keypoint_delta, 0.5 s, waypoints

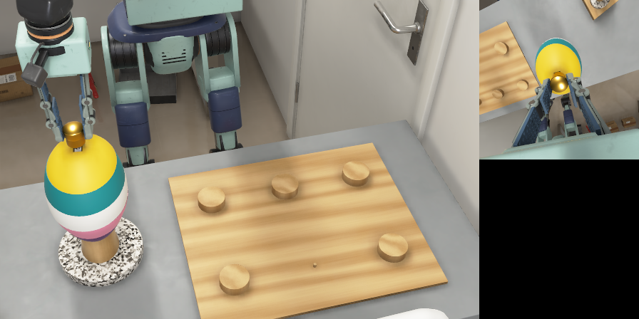R -261 735 797, -1 100 1, -99 -1 -14, 32. Base. Camera 1065, 0 71 70, 100 0 0

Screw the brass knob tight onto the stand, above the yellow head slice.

R500509500469500492532500508 B500500500
